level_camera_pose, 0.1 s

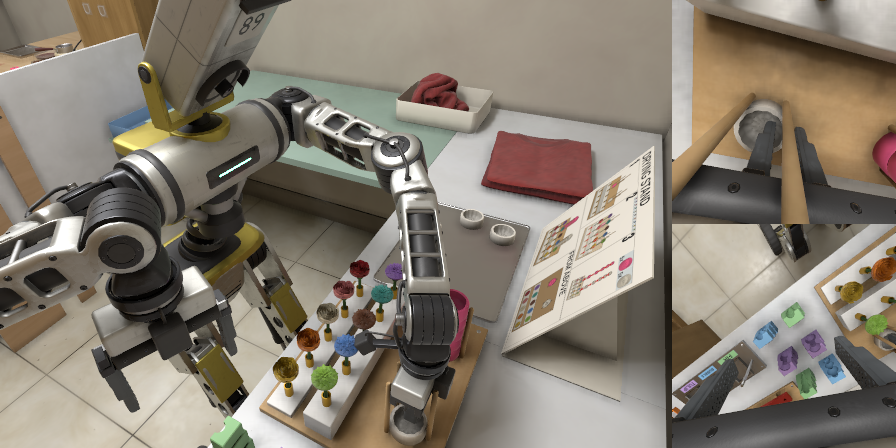R -199 442 313, 0 100 0, 80 0 60, 110. L 97 651 383, -2 100 1, 50 0 87, 20. Base. Camera 1489, -2 60 80, 100 4 0
R450610328500600500580500560110 L524663346498600501550500587020 B500500500

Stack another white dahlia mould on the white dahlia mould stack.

L524661346498600501550500587020
